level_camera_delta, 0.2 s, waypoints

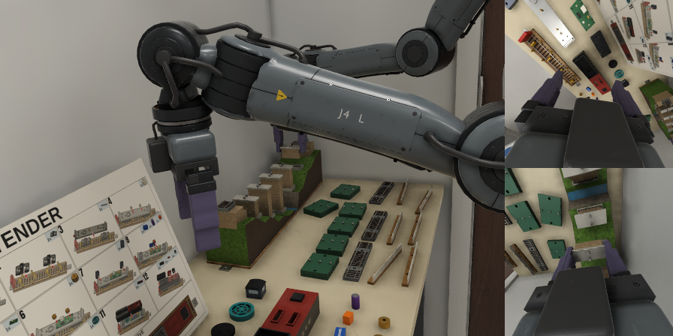R 70 369 1280, 0 100 -1, -91 0 42, 55. L -92 251 571, 0 100 0, -31 0 95, 94. Base. Camera 516, -3 31 95, 100 9 0

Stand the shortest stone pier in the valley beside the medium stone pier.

R499524531501501500489 L500500500501502500500 B500500500
